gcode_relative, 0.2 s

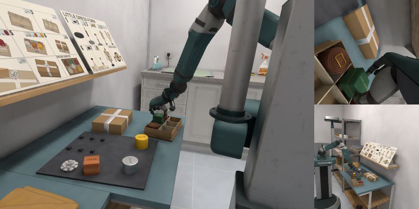R 407 506 85, 51 0 -86, -1 100 0, 31, tips 15 15 124, 15 77 126, 6 45 63. Base. Camera -500 186 439, 90 33 -30, 36 -93 6

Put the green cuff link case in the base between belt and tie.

G91 G1 X-0.1 Y0.4 Z-14.1 A0.0 B0.0 C0.0 S16.1
